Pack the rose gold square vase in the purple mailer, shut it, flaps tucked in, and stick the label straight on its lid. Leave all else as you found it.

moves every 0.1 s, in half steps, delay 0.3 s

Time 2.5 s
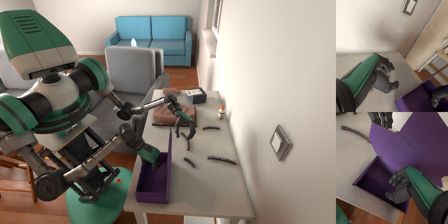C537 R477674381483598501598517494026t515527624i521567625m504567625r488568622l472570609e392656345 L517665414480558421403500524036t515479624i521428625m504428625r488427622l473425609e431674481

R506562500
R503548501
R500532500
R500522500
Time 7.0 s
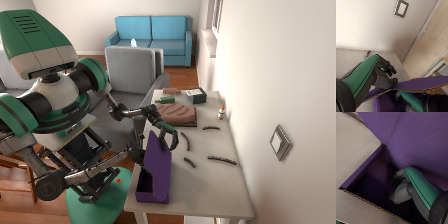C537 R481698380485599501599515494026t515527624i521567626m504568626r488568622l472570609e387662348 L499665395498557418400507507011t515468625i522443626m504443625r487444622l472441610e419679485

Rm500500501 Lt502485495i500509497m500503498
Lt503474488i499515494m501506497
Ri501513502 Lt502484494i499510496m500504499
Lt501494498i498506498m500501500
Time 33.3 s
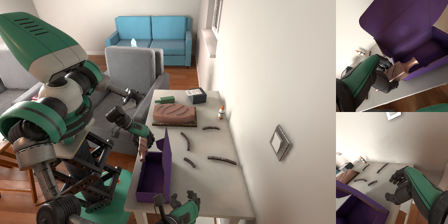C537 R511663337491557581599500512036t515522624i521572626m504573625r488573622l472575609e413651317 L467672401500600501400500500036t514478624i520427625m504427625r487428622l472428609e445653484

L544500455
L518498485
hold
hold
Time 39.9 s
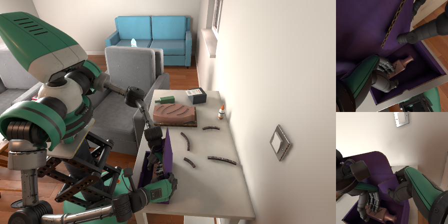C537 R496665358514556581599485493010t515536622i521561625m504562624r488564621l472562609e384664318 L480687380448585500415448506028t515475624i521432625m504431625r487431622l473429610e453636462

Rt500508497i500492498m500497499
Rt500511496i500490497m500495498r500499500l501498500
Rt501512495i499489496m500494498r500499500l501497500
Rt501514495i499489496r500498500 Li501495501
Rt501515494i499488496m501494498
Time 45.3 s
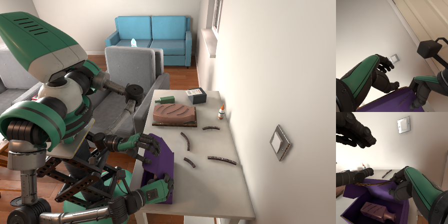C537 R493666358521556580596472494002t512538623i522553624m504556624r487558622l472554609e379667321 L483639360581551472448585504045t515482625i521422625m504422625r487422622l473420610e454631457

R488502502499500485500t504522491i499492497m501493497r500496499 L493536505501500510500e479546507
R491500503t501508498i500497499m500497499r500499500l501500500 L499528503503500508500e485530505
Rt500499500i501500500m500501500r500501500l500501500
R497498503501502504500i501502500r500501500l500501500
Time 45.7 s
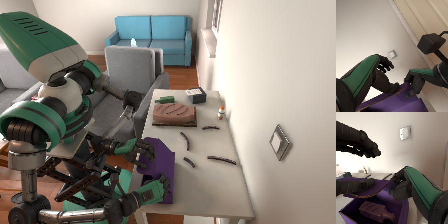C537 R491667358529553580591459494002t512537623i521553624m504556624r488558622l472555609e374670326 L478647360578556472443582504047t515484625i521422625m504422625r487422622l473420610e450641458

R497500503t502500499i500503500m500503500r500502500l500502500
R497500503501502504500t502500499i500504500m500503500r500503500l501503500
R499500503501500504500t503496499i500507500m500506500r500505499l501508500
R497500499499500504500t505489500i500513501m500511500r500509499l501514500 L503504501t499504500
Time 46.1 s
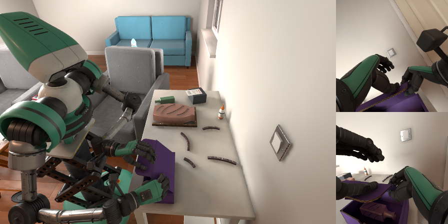C537 R490667359530552580591459494007t509534624i522554624m504557624r487560622l472556609e373671328 L478649360577558473441581505048t515485625i521422625m504422625r487422622l473420610e448645458

R497500492499498504500t506483500i500518502m500515501r500513500l501519500
R500500481499494503500t506482500i500515501m500514501r500511500 Lt499503500
R501500468496492501500t505486500r500508500l500510500 Lt499502500
R501498460496494501500i499504500l500504500
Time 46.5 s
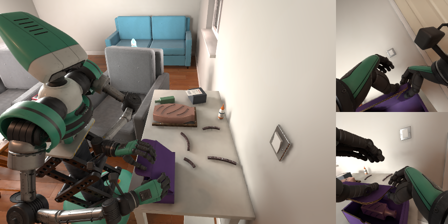C537 R489667359528553580592461493025t513525624i522564624m504566624r487567621l472567609e372671327 L478649361577558473441581505049t515486625i521422625m504422625r487422622l473420610e448645458

R499498456498494501500t501498500 Lt499501500
R500498451t498506500
R503500453499498503500t497503501i500505500m500505500r500505500l500505500 Lt499500500
R517514469495488510500t498497501i500509500m500509500r500509500l500509500
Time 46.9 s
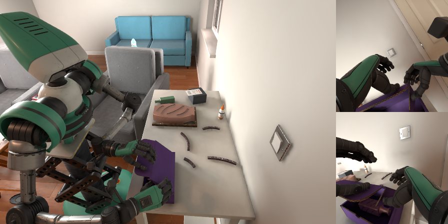C537 R489667353524555580592462498053t518509624i521576625m504577625r487577622l473580609e374669324 L478649361577558473441581505049t515486625i521422625m504422625r487422622l473420610e448645458

R533526484493476515500 Lt499499499
R540532493491472518500r500505500
R540534493490472520500
R539534495490472520500 Lt500501500
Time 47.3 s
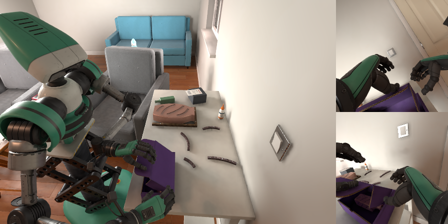C537 R491669343516557580594466506059t516509625i521583625m504584625r487584622l472587609e379667321 L478649361577558473441581505048t515485625i521422625m504422625r487422622l473420610e448645458

R535536496489472518500
R527540505489472518500
R522544514490472520500
R514550523490472520500 Lt501501501
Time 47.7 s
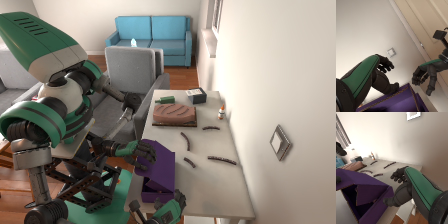C537 R499676342490563577594481528064t515507625i521586625m504586625r487587622l473589609e398660317 L479649361577558473441581505046t514484624i521422625m504422625r487422622l473420610e448645458

R509550525491474518500
R504532518493484511500
R502510506
hold
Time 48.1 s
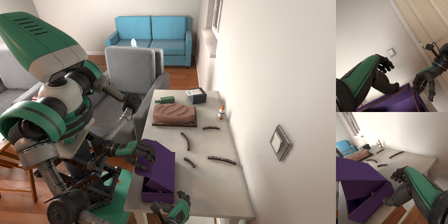C537 R502687345465564568588496548064t515507625i521586625m504586625r487587622l473589609e417653322 L479649361577558473441581505047t514484624i521422625m504422625r487422622l473420610e448645458

hold
hold
Lt500502500
R499486490502504493500t500505500i500495500m500495500r500495500l500496500
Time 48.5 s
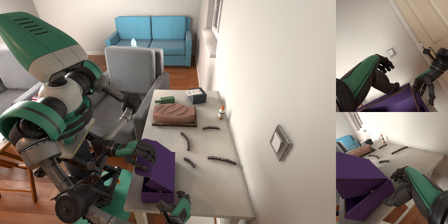C537 R502689346460564565585500552064t515507625i521586625m504586625r487587622l473589609e423651325 L479649361577558473441581505046t515483625i521422625m504422625r487422622l473420610e448645458

R498464471507512483500t500510500l500491500
R495452461509516476500t499504500i500495500m500495500r500495500l500496500
R489452463509518471500t499503500i500495500m500495500r500495500l500497500
R483460476509518471500t500500499i500499500m500499500l500498500
R475470490512518473500t501509499i500496500m500498500r500497500
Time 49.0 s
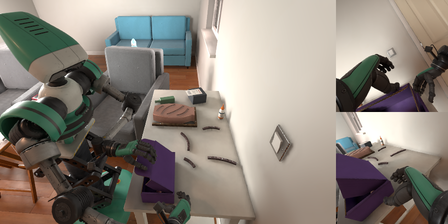C537 R502686344466565568587494549056t516511625i521582625m504582625r487583622l473584610e419652323 L479649361577558473441581505047t515484625i521422625m504422625r487422622l473420610e448645458

R470476500512518473500t500501500i500499500m500498500l500500499
R468478505512518473500t500506500i500496500l500500499e421532498 Lt500502499
R467480507510518473500t499498500i501500500m500499500e424532505
R467480507510516473500t500499500
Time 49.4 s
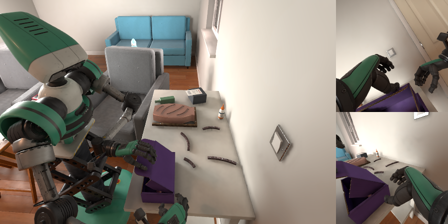C537 R500678339487566574589476538050t515514624i521579625m504579625r487579622l473580610e405658318 L479650361577558473441581505047t515484625i521422625m504422625r487422622l473420610e448645458

R466484512512516473500i500501500l500500501 Lt500501500
R468488517511518471500
R469496528509518471500
R473504537510518473500
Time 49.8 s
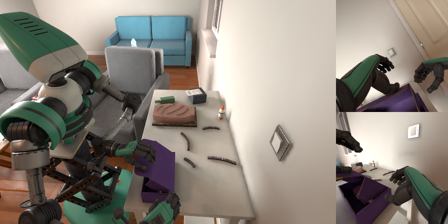C537 R494673340512559579586453522045t515517624i521577625m504577625r487578622l473580609e389665320 L479650361577558473441581505047t515484624i521422625m504422625r487422622l473420610e448645458

R478508541510514480500t500504500i500495500m500495500r500495500l500497500
R487506541509510489500t500508499i500496500m500498500l500495500 Lt500501501
R497502539508508497500t500502500i500498500m500498500r500498500l500500499
R503500539506506500500t500505500i500497500m500498500r500499500l500498500
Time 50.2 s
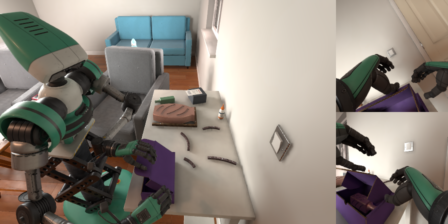C537 R488671345535549580576435507045t515517624i521577625m504577625r487578622l473580610e376673331 L479649361577558473441581505047t515484624i521422625m504422625r487422622l473420610e448645458

R506498536504504501500t501512498i500492499m500495499r500494500l500494500
R504498530t502524493i500486497m500492498l500492500
R504498524t502517496i500491498m500495499
R503496520t501510498i500494499m500495500r500496500l500496500
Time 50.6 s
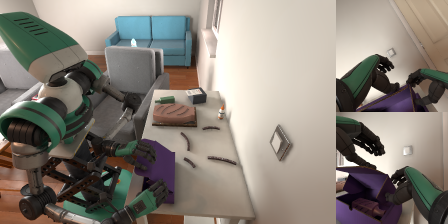C537 R487672352542543580573431499037t515522624i521573625m504574625r487574622l473577609e371677339 L478649361577558473441581505047t515484625i521422625m504422625r487422622l473420610e448645458

R503496514t500503500i500493499m500496500r500495500l500495500
R505496507t500504499i500492498m500495499r500494500l500494500
R504496501t500506498i499492498m500496499r500495500l500495500
R504498499t500508498m500496500r500496500 Lt500502499
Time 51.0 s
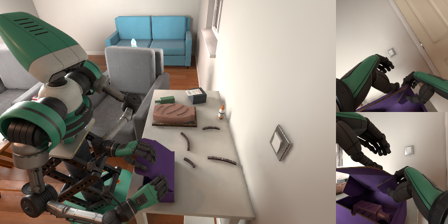C537 R488671358543542580573431497012t516539621i521564624m504567624r487568622l472570609e371678341 L479649361577558473441581505046t515484625i521422625m504422625r487422622l473420610e448645458

R503498497i500494499m500497500l500498500
R505496496t500507498i500494499r500498500l500498500
Rt500510496i500493498m500497499r500497500l500497500
Rt500514494i500492497m500497499
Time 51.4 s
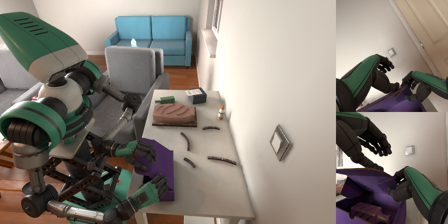C537 R489670360543542580573431497004t516540621i520558623m504561623r487561622l472563609e371678341 L479649361577558473441581505046t515484625i521422625m504422625r487422622l473420610e448645458

Rt501516493i500491497m500497499r501495498
Rt501519492i499489496m500495499r501495498l500498500
Rt501520492
Rt501522490i499488495m500494498l500498500 Lt499503501
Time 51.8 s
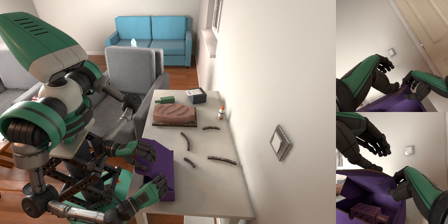C537 R489670359543542580573431497002t516540622i521556624m504558623r488558622l472559609e372678341 L479649361577558473441581505046t515483624i521422625m504422625r487422622l473420610e448645458

Rt502523489i500487495
Rt502524488i500485494m501493497l500498500
Rr500495498 Lt500503500
hold
R504496499502500506500i498486494 L501494504500494500500
R510490499501500515500 L503484508500484500500e488510483
R516484499500502523500e506476449 L506476506499484498500
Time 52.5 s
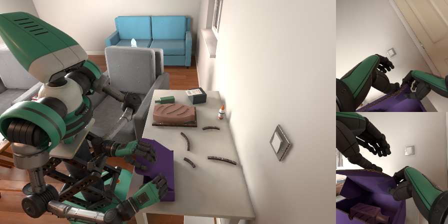C537 R489670359543542580573431497001t516541622i522556624m505557624r487558622l472556609e372678341 L479649361577558473441581505047t515484625i521422625m504422625r487422622l473420610e448645458

R519482500500502530500 L510474503
R523480500499500534500 L516474503
R526480502500500536500 L522478503
R528480501500500538500 L528484501
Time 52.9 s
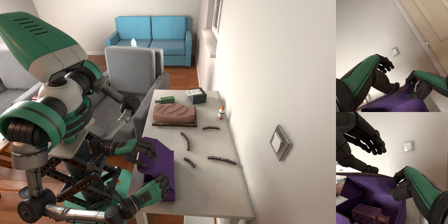C537 R491668359538547580581441497001t515540622i520556624m505557624r487558622l472556609e373675335 L480646362579557480442581500047t515484625i521422625m504422625r487422622l473420610e446646456

R530484500500500538500 L534490499
R529484498500502536500t504526487i500488495m500493497 L536498500
R527486499500502536500 L539504501
R527488497501502534500i500490496 L537508502
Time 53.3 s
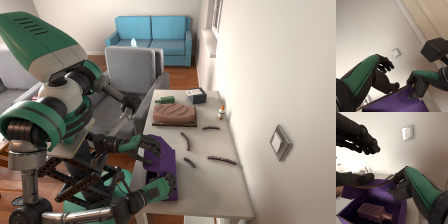C537 R496665359523555580593464498002t514539622i520554624m505557624r487560622l472556609e379667322 L485642362579557480442581500046t515484625i521422625m504422625r487422622l473420610e448644456

R525490498500502532500 L537514502e506494504
R521492499499500528500t507528487r501492497 L534518501500500500500
R519492500500500523500i501492497 L532520501
R515492499500500519500 L526518502t499505500
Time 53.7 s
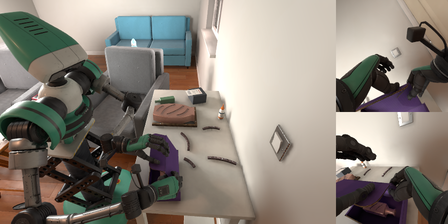C537 R502663359509559580599488497002t512538623i520553623m504558624r487561622l472556609e390660315 L493642362579557480441581500046t515483624i521422625m504422625r487422622l473420610e448643457

R510492499500502513500i500493497 L520516502t499507500
R506492500501502508500t508529486m500492496 L513514502t498510500
Rt509528486 L509512501t498512501
Lt498513501
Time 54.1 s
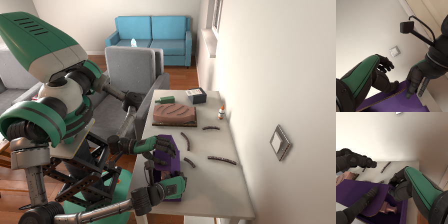C537 R505663359500561580600504497002t512538623i521553623m504558624r487562623l472556609e399656313 L498645362579558479441581500041t516478624i521422625m504422625r487422622l473420610e449643458

Rm500491496 Lt498514501
Rt510528486 Lt498515501
Lt498516501
Lt498516501
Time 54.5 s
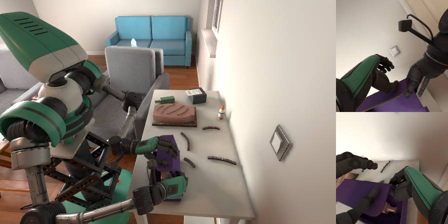C537 R506663359499560580600506497002t512538623i521553623m504558624r487562623l472556609e400655314 L499645362579557479441581500041t516478623i521422625m504422625r487422622l473420610e449643458

Lt498517501
Lt497517501
L501500502t497518501
Rt511529486 L501490502t497518500
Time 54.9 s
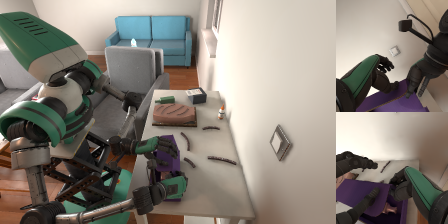C537 R506663359499560580600506497002t512538623i520553623m503558624r487562622l472556609e400655314 L500645362579557479441581500043t516480624i521422625m504422625r487422622l473420610e449643458

L501482502e508484497
R499496498 L500478500e512476498
R495496498501500496500t512530485i500494498 L497474499e514470497
R489498498500500487500 L495470498e512472498
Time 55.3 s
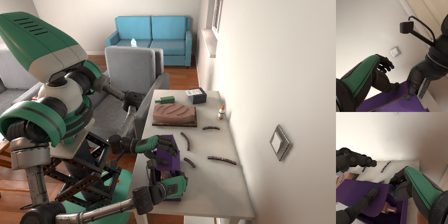C537 R506663359499560580600506497002t512538623i520553623m503558624r487561622l472556609e400655314 L500643362579557479441581500047t515484625i521422625m504422625r487422622l473420610e449642458

R485498499498500482500 L492464496501502502500t500506500e512468498
R483498500500500481500 L490462497499502503500t501502500e515462499
R485498501500500481500t509528485i499491496r501495498 L493462498499502503500t501498500e513464500
R485500501500500483500 L495464498501502502500t501495500e511466500
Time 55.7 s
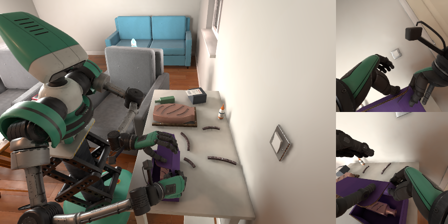C537 R504662359503560580600498497002t515539623i521554624m504557624r487559622l472556609e398656313 L500637362579558479441581500057t513494624i521422625m504422625r487422622l473420610e452637458

R492500501500500489500t507529486i499486495m501490496 L497474499t501491500e506476500
Rt507528486i499484494r500498499l501498500 Lt501491500
Lt501493500
hold
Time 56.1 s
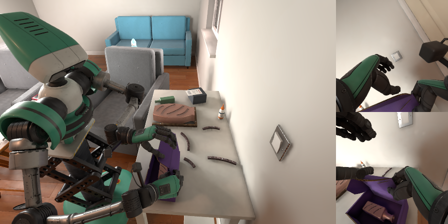C537 R502661359511559580599486497001t517540623i521556625m503557624r488556621l472556609e391659314 L498630361578559478440580501056t514493625i521422625m504422625r487422622l473420610e454629458

L499500503500502500500
L498510505501514502500
Rt506529485m501491495r500500501 L496522508499524504500
L488530508500520500500
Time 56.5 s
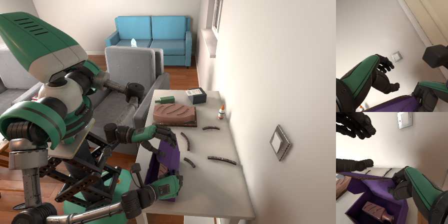C537 R502662359512559580599484497001t517540623i522556625m504556624r488556620l473554609e391659314 L498629361578559478440580501047t515484625i521422625m504422625r487422622l473420610e455628457

L481532507498508494500
Rm500490495r500498499 L480534503499502490500e498512505
R497498499 L481532500499500490500
L486530503
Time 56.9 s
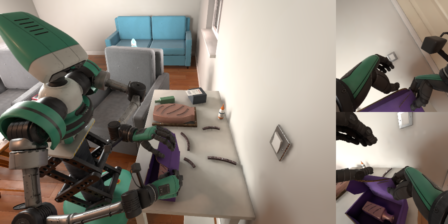C537 R502662359512559580599484497001t517540623i522556625m505556624r487556621l473554609e391659314 L496634362574559468440580509046t515483625i521422625m504422625r487422622l473420610e456630465

L489528506
L498528505
L503530503501500504500t499503500
L508532499t498505500
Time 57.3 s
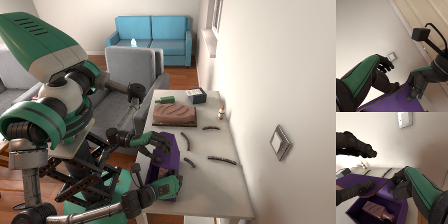C537 R502662359512559580599484497001t516540623i522555625m504556624r487556621l473554609e390660314 L493640363577555468445583508045t516482625i521422625m504422625r487422622l473420610e455633465

L511530500501500504500t497507500
L515528501t497509500
L517526500t497511501e499500498
L513520502t496511501
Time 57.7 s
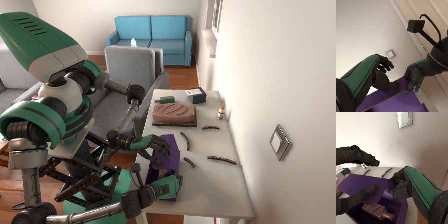C537 R502662359512559580599484497001t516540623i522555625m504556624r487557621l473554609e390660314 L493646363576556468443582508041t517478624i521422625m504422625r487422622l473420610e454636466

L507508502t496512501
L499494503t496511501
L491478503t497509500
Rt506530485m501489494r501499500 L491470503
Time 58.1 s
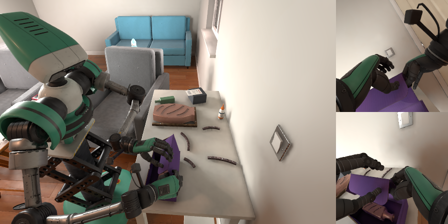C537 R502662359512559580599484497001t516540623i522555625m504556624r487557621l473554609e390660315 L495649363576557468442581508043t516480624i521422625m504422625r487422622l473420610e454636466

L494468502
L498478501t499502500
Lt499500500
L500498500500500500500t500498501
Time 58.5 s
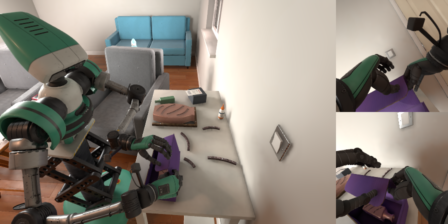C537 R502662359512559580599484497001t516540623i522555625m504556624r488557621l473554609e390660314 L493645363576557468442581508052t513489624i521422625m504422625r487422622l473420610e454636466

Lt500497501
Lt501497500
Lt501497500
Lt501498500
